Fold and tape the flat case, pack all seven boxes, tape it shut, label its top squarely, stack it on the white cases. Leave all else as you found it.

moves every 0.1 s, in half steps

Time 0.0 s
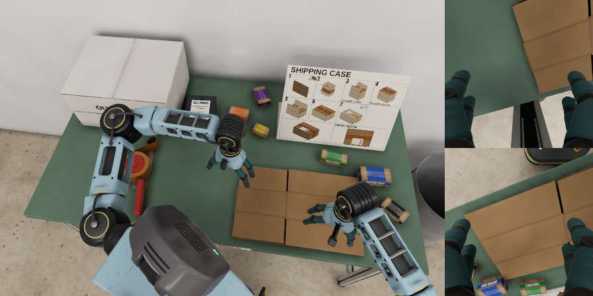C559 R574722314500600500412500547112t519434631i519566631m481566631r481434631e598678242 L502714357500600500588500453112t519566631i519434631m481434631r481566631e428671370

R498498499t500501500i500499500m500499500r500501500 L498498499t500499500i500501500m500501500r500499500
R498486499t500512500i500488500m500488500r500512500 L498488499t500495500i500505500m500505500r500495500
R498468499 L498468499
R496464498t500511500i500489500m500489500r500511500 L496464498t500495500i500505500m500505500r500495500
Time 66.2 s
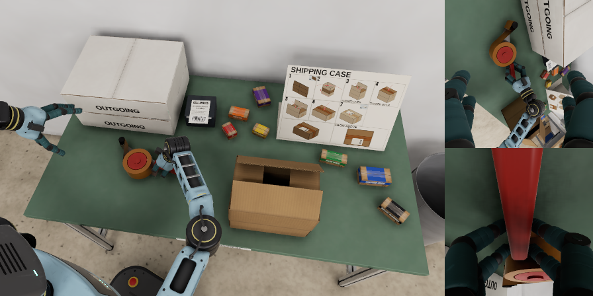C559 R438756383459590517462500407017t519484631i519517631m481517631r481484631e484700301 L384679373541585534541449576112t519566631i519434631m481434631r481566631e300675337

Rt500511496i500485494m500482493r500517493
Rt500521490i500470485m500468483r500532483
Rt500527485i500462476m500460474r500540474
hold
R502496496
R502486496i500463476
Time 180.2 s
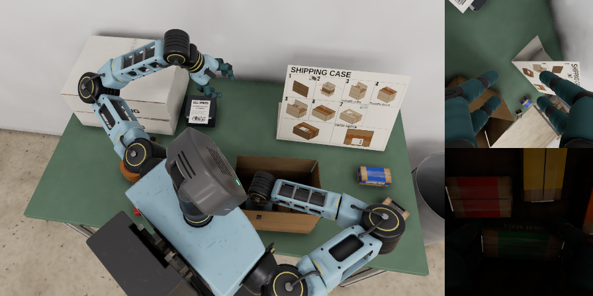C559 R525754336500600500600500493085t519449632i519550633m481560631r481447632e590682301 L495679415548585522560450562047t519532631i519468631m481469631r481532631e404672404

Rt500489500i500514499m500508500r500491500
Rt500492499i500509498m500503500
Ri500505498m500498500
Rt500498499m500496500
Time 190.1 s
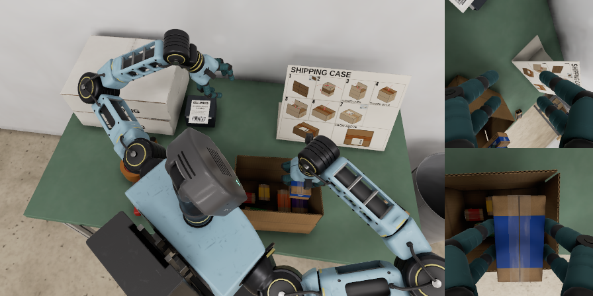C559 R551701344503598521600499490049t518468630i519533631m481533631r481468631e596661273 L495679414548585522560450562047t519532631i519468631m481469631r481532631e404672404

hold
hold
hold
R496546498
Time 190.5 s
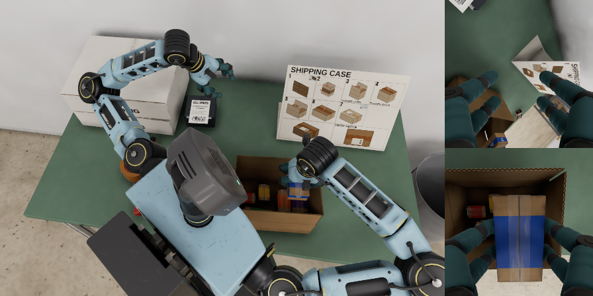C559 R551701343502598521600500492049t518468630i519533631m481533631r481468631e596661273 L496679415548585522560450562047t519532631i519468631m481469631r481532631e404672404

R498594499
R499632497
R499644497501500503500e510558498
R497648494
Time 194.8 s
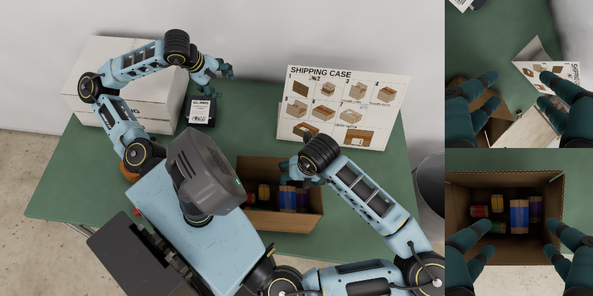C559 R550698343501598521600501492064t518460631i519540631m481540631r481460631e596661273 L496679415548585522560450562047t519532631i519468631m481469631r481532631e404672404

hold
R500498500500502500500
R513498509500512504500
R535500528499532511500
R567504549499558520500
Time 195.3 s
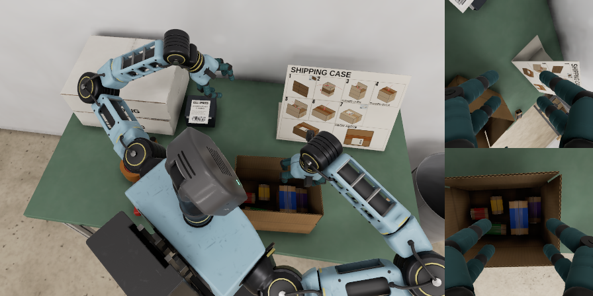C559 R552698345500598520599503486064t518460631i519540631m481540631r481460631e596661274 L495679414548585522560450562047t519532631i519468631m481469631r481532631e404672404

R605512567497586528500
R646528575495612531500
R686548571491636534500
R720574550486652531500
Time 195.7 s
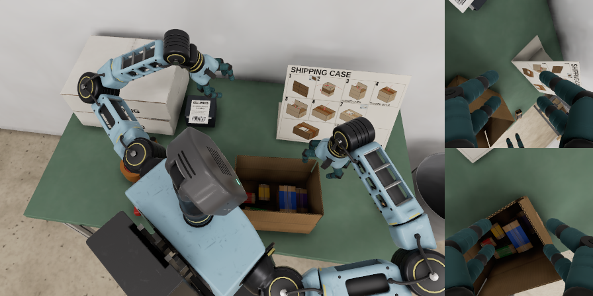C559 R572701357493598519575517436064t518460631i519540631m481540631r481460631e597665275 L495679415548585522560450562047t519532631i519468631m481469631r481532631e404672404

R745598521482664526500
R753614484479666518500
R747622447477662510500
R726620416476650503500
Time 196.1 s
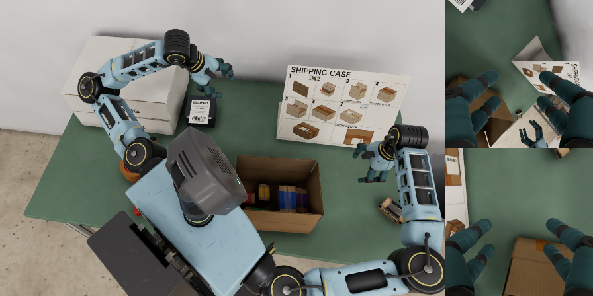C559 R611718358493599512493512401064t518460631i519540631m481540631r481460631e598672277 L496679415548585522560450562047t519532631i519468631m481469631r481532631e404672404

R695608397476632499500
R654588396478608495500
R609564413483580493500
R568538441488552493500
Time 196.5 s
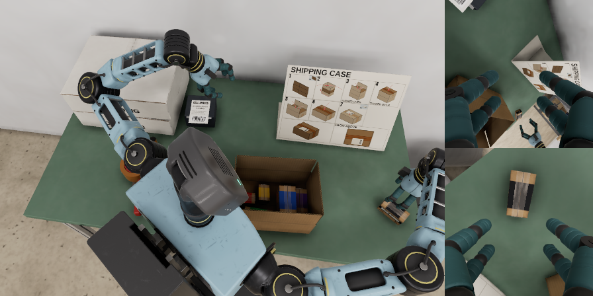C559 R639733343497600503435500424064t518460631i519540631m481540631r481460631e598677277 L496679414548585522560450562047t519532631i519468631m481469631r481532631e404672404

hold
hold
hold
hold
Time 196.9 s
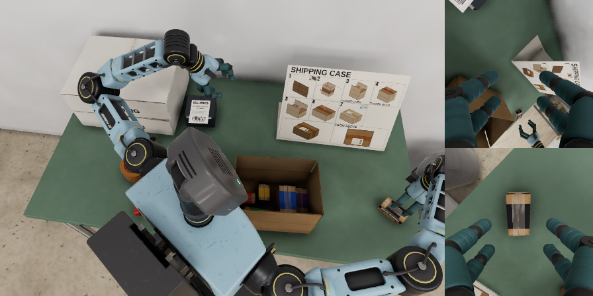C559 R643735339499600500426499433064t518460631i519540631m481540631r481460631e598678277 L496679414548585522560450562047t519532631i519468631m481469631r481532631e404672404

R499500497
R499502497
R499524497501500498500
R498554499
R498574499
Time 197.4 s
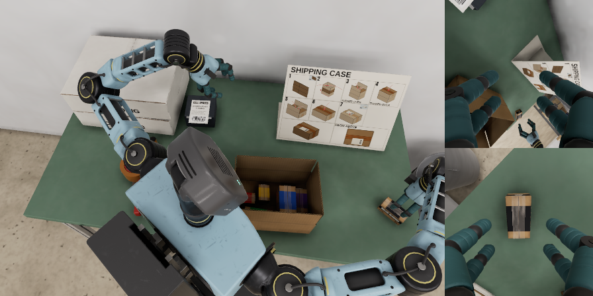C559 R643739339500600500426500433064t518460631i519540631m481540631r481460631e598679276 L496679414548585522560450562047t519532631i519468631m481469631r481532631e404672404

R498578499
R499570497
R499560497
R499550497
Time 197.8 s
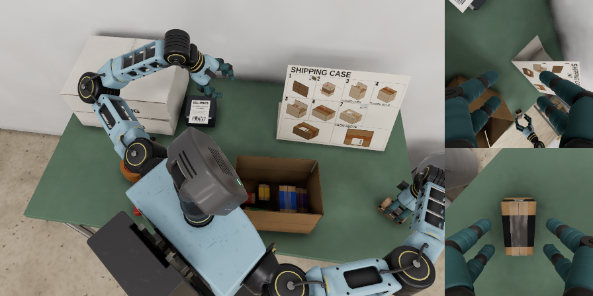C559 R643751339500600500426500433064t518460631i519540631m481540631r481460631e598684278 L496679414548585522560450562047t519532631i519468631m481469631r481532631e404672404

R498542499
R498530499
hold
hold
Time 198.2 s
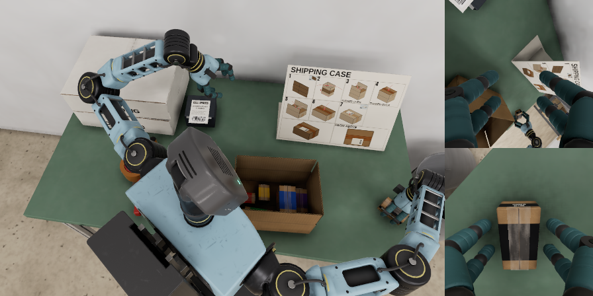C559 R643757339500600500426500433064t518460631i519540631m481540631r481460631e598686279 L496679414548585522560450562047t519532631i519468631m481469631r481532631e404672404

hold
Rt500503500i500496500m500496500r500504500
Rt500512500i500488500m500488500r500512500
Ri500488500m500488500r500512500
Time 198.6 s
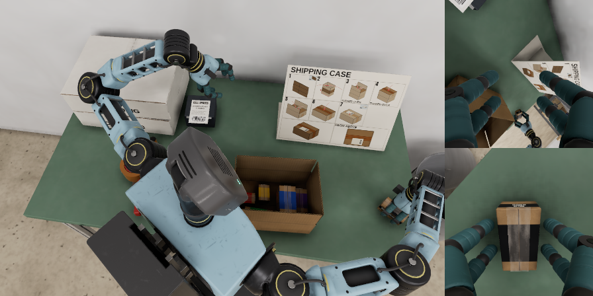C559 R643757339500600500426500433052t518466632i519534631m481534631r481466631e598687279 L496679414548585522560450562047t519532631i519468631m481469631r481532631e404672404

Rt500512500i500488500m500488500r500512500
Rt500503499i500496499m500496499r500504499
Rt500512497i500482496m500482496r500517496
Rt500522492i500467487m500467487r500532487
Rt500529488i500458480m500458480r500541480
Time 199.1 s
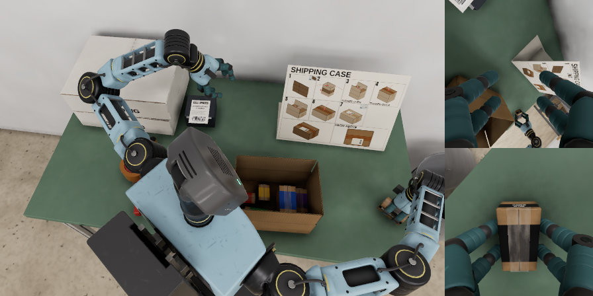C559 R643757339500600500426500433039t518473630i519528631m481528631r481473630e598687279 L496679414548585522560450562047t519532631i519468631m481469631r481532631e404672404

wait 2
Rt500526490r500539481
hold
R496496498e502492505
hold
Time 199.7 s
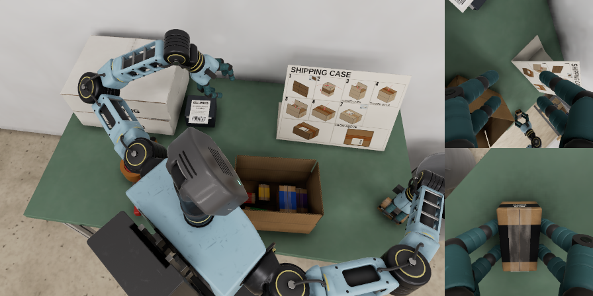C559 R643757339500600500426500433038t518474630i519528631m481528631r481474630e598686279 L496679414548585522560450562047t519532631i519468631m481469631r481532631e404672404

hold
hold
hold
hold
R498446499
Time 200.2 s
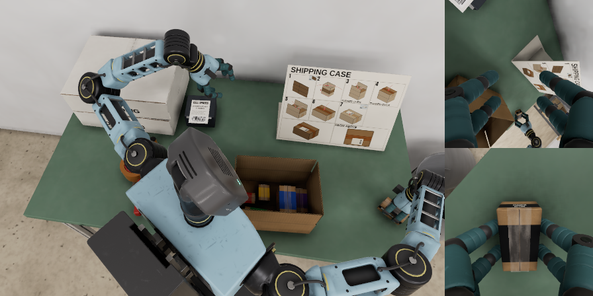C559 R643757339500600500426500433038t518474630i519528631m481528631r481474630e598685279 L496679414548585522560450562047t519532631i519468631m481469631r481532631e404672404

R498392499500498500500
R498350499501494498500
R496336498500490500500
R496330498500484500500
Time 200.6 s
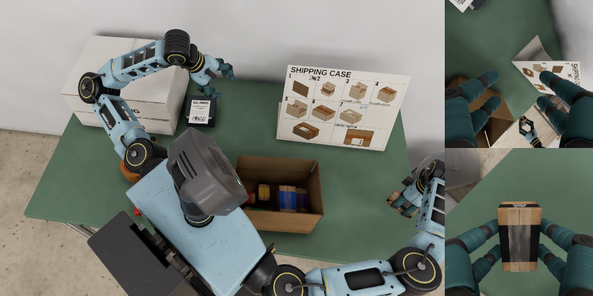C559 R643738339501600500428501431038t518474630i519528631m481528631r481474630e599678276 L496679414548585522560450562047t519532631i519468631m481469631r481532631e404672404

R494332499500480500500
R478336500500478500500
R453348503499478502500
R413382506499476502500
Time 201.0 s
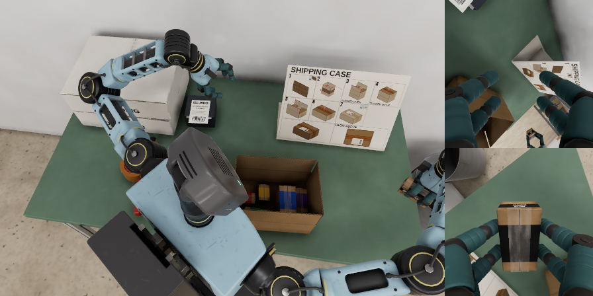C559 R641712339501600501436501423038t518474630i519528631m481528631r481474630e598668276 L496679414548585522560450562047t519532631i519468631m481469631r481532631e404672404

R377420510499476502500
R351456512499476502500
R338478512499476502500e500490466
R332492511499476502500e499490477
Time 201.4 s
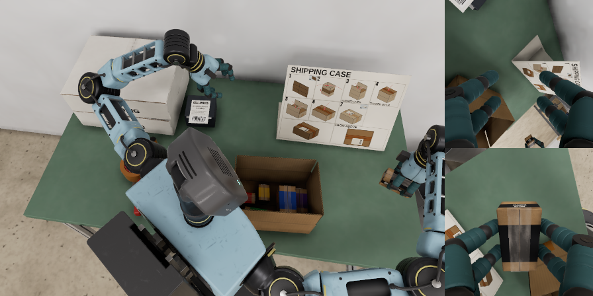C559 R620702341501600501447501415038t518474630i519528631m481528631r481474630e597665270 L496679414548585522560450562047t519532631i519468631m481469631r481532631e404672404

R332498511499478502500
R330500510499478502500
R331500512498476504500
R329498511498476504500
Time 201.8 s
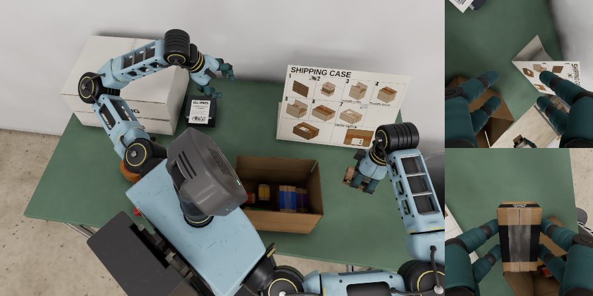C559 R593702344502600501458501409038t518474630i519528631m481528631r481474630e597663269 L496679414548585522560450562047t519532631i519468631m481469631r481532631e404672404

R331500512498476504500
R331500512501476503500e489478555
R332500511501476503500e483474566
R330500510501478503500e475468577
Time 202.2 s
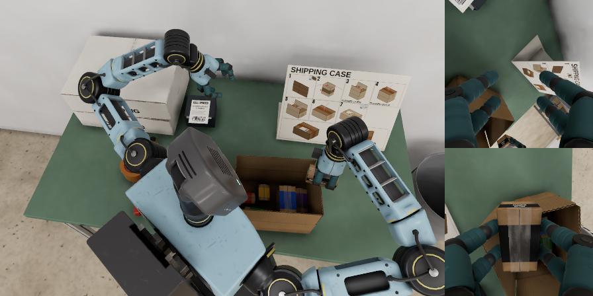C559 R566702346502600501470501405038t518474630i519528631m481528631r481474630e595660277 L496679414548585522560450562047t519532631i519468631m481469631r481532631e404672404

R330500510499478502500
R329500511499478502500
R331500512498476504500
R332500511500476504500
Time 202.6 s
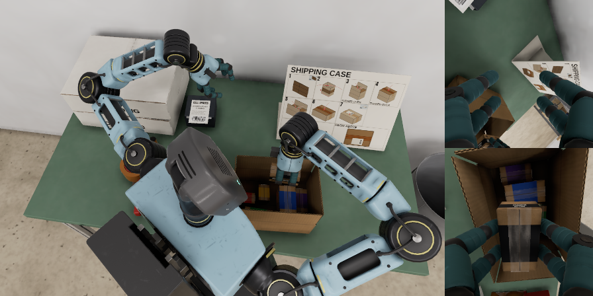C559 R539702349502600500482501402038t518474630i519528631m481528631r481474630e589655293 L496679415548585522560450562047t519532631i519468631m481469631r481532631e404672404

R340500508501478503500
R383500504501484503500
R432500500i500459479m500459479
hold
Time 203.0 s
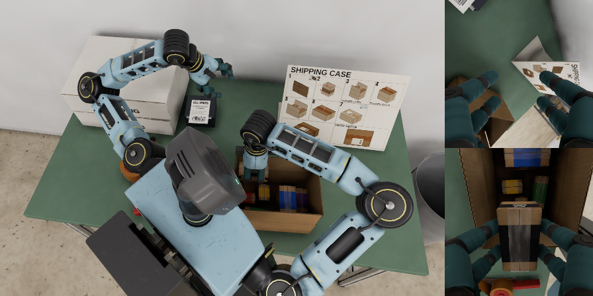C559 R518702351501600500492500400038t518474630i519528631m481528631r481474630e580651306 L495679415548585522560450562047t519532631i519468631m481469631r481532631e404672404

hold
hold
hold
hold
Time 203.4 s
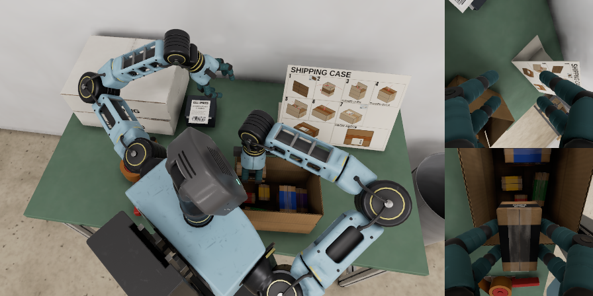C559 R517702351500600500492500400038t518474630i519528631m481528631r481474630e579651306 L496679415548585522560450562047t519532631i519468631m481469631r481532631e404672404

R499546497
R501594498
R502630496
R500642496
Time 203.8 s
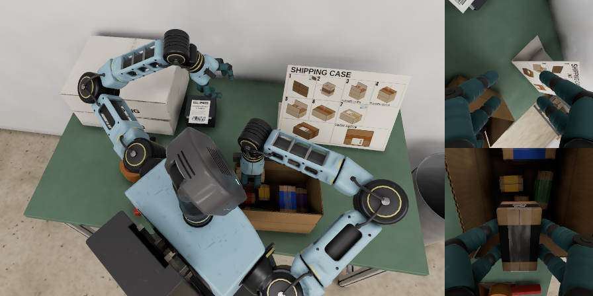C559 R518714351500600500492500400038t518474630i519528631m481528631r481474630e581656308 L495679415548585522560450562047t519532631i519468631m481469631r481532631e404672404

R500646496
R498642495
R498616495
R498584495
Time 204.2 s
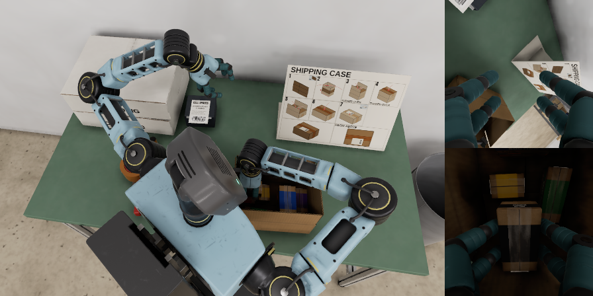C559 R517737351500600500492500400038t518474630i519528631m481528631r481474630e581666312 L495679415548585522560450562047t519532631i519468631m481469631r481532631e404672404

R500560496502500501500
R499546497
R499530497
R501516498t500519494i500467486m500467486r500531488
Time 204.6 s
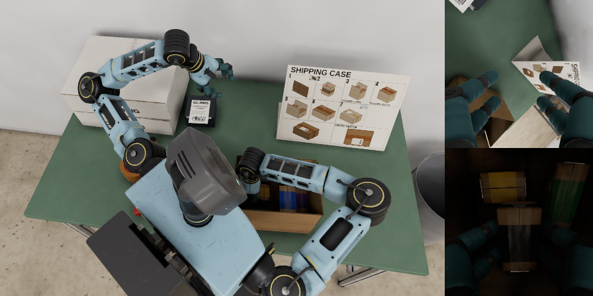C559 R517745351500600500492500400038t518474630i519528631m481528631r481474630e581670313 L495679415548585522560450562047t519532631i519468631m481469631r481532631e404672404

Rt500507498i500488497m500488497r500511497
Rt500499500i500501500m500501500r500499500
Rt500497500i500503500m500503500r500497500
Rt500496500i500505500m500505500r500495500
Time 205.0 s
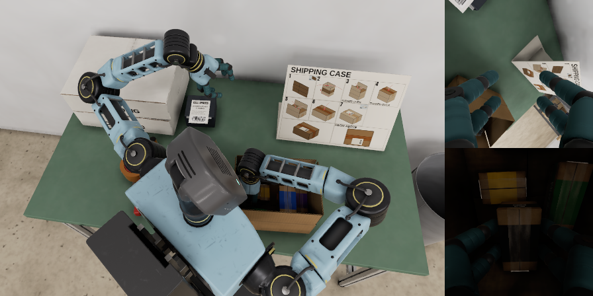C559 R517746351500600500492500400043t518471630i519530631m481530631r481471630e581670313 L495679415548585522560450562047t519532631i519468631m481469631r481532631e404672404

Rt500494500i500505500m500505500r500494500
hold
Rt500497501i500502500m500502500
hold
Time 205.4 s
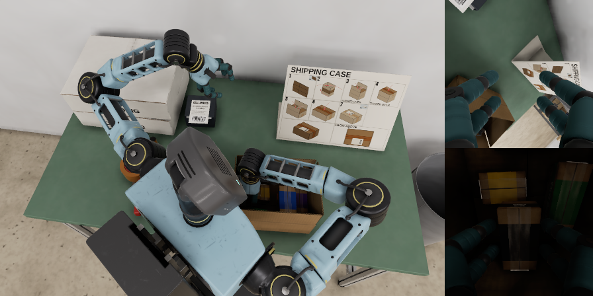C559 R517746351500600500492500400053t518465631i519534631m481534631r481466630e581670313 L495679415548585522560450562047t519532631i519468631m481469631r481532631e404672404

hold
hold
Rr500500501
hold
R502500496
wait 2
R499500497
R499500497
hold
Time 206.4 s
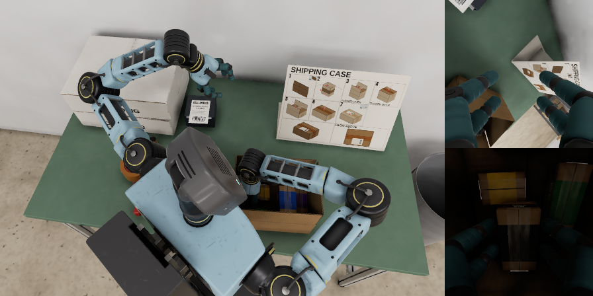C559 R518746351500600500492500400053t518465631i519534631m481534631r481466631e581670313 L495679415548585522560450562047t519532631i519468631m481469631r481532631e404672404

R499492497 L505502491501502503500t500506500i500494500m500494501r500506500
R499450497e499470493 L531520467502518517500t500518500i500482500m500482501r500518500
R501402498 L561540440505536534500t500529500i500471500m500471500r500529500e581458543
R501366498 L586556419505550546500t500528500i500472500m500471500r500529500e619446554
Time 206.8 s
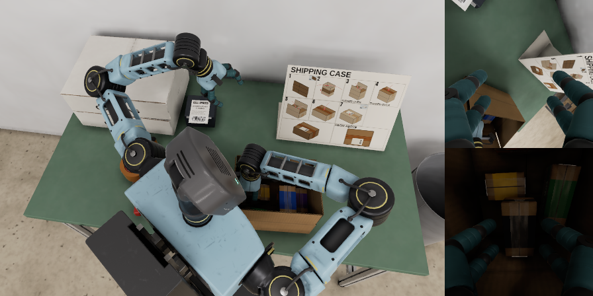C559 R517737351500600501492501400053t518465631i519534631m481535631r481466631e581667312 L501683409541589518572456554089t519554632i519449632m481449632r481551632e409670407

R502350496t500506500i500494500m500494500r500506500 L596562408505558550500i500480499m500479499r500520499e645444552
R505346496499500502500t500512500i500488500m500488500r500512500 L598566405501562550500e659452541
R513346498500500504500t500505500i500495500m500495500r500505500 L596570404497564548500m500496499
R541362504501498514500t500505500i500495500m500495500r500506500 L591580410494566546500
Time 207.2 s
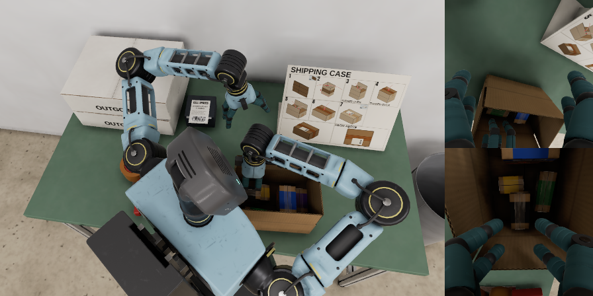C559 R519713351499600501492501400037t518473631i519527631m481527631r481473632e582657307 L516694394518598508595480525112t519566631i519434631m481434631r481565631e434661414

R577384509504496522500t500505500i500495500m500495500r500506500 L581588419490564545500
R612422514505494530500 L559576440489550533500
R638456516506494532500t500505500i500495500m500495500r500506500 L535556464491532520500
R651480519507494533500t500505500i500495500m500495500r500506500 L513530484495518509500
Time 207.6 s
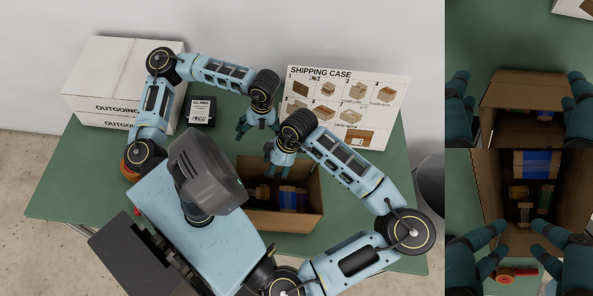C559 R536701354482598504495503400027t518479631i519522631m481522631r481479632e590659294 L525706385501600500600499499112t519566631i519434631m481434631r481566631e455662415

R656494521507496533500t500505500i500495500m500495500r500506500 L501514494
R658500522507496533500t500505500i500495500m500495500r500506500
R658502522507496533500t500505500i500495500m500495500r500506500 L498500499500500500500
R661502521510496532500t500505500i500495500m500495500r500506500
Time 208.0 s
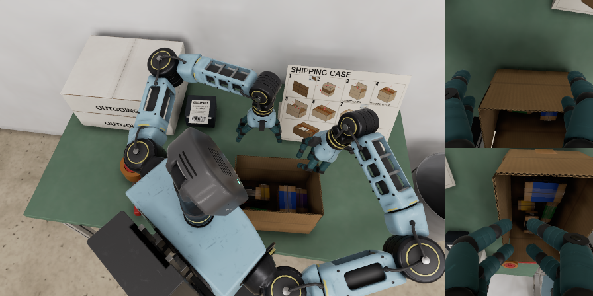C559 R561700358463593507496506400015t518485631i519516631m481516631r481486632e596668283 L525707385500600500600500497112t519566631i519434631m481434631r481566631e456663415

R659504521510496532500t500505500i500495500m500495500r500506500
R656514521510496532500t500505500i500495500m500495500r500506500
R650528520510496532500t500505500i500495500m500495500r500506500
R625564516511496531500t500506500i500495500m500495500r500506500 L498500499
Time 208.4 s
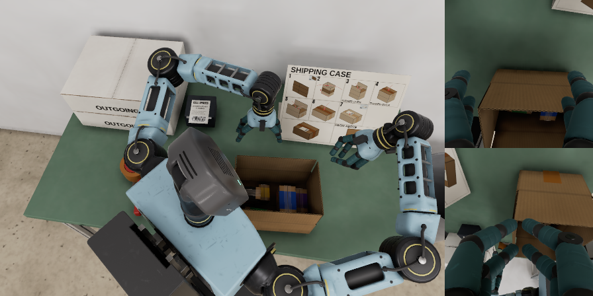C559 R586702362446583510498510401003t518491631i519511631m481511631r481493632e597674283 L525707385500600500600500497112t519566631i519434631m481434631r481566631e456663415

R594592511510498528500t500505500i500495500m500495500
R554582506508498520500i500495500m500495500
R527552501i500495500m500495500r500501499
R507522499t500508496i500489495m500489495r500512494
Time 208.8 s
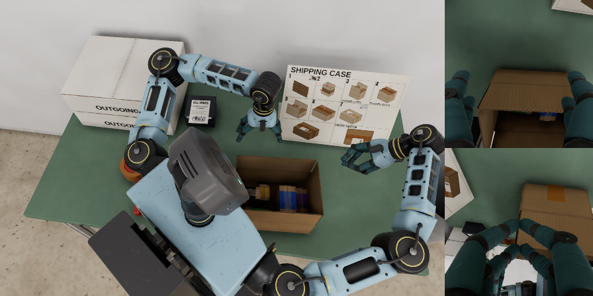C559 R595713363436576512497514401000t518494632i519507632m481507632r481494632e596681288 L526707385500600500600500497112t519566631i519434631m481434631r481566631e456663415

Rt500505498i500495498m500495498r500506497
hold
Ri500495497m500495497r500506497
hold
R498498499m500495497
R497498501t500503498i500495498m500495498 L497500501
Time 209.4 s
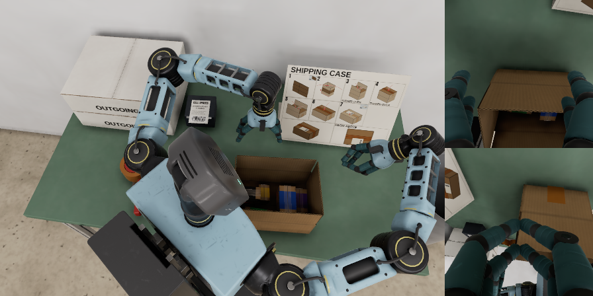C559 R595714363437576513497514401000t518495631i519508631m481508631r481495631e596681288 L526707385500600500600500497112t519566631i519434631m481434631r481566631e456663415

L496500503
Rm500495498r500505498
hold
R496498498m500495498
Rm500496498
Ri500496498
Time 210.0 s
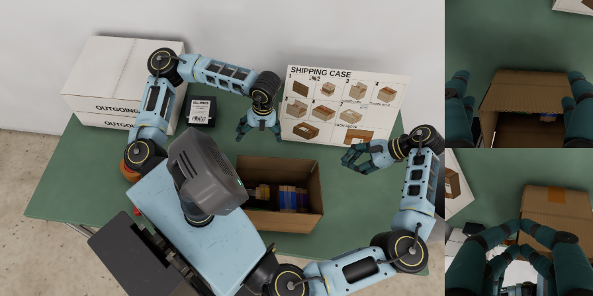C559 R595714363437576513497514401000t518495631i519508631m481508631r481495631e596681288 L525707385500600500600500497112t519566631i519434631m481434631r481566631e455663415

Rt500502499 B497499499
Rr500504498 B485497496
B470494491
B459491488
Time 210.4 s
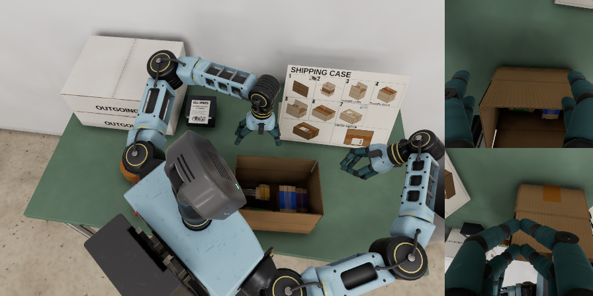C559 R593715357437576513496513401000t518495631i519508631m481508631r481495631e592681280 L524708381500600499600500496112t519566631i519434631m481434631r481566631e453663409

B454489487
B457490488
B468493490
B484497495
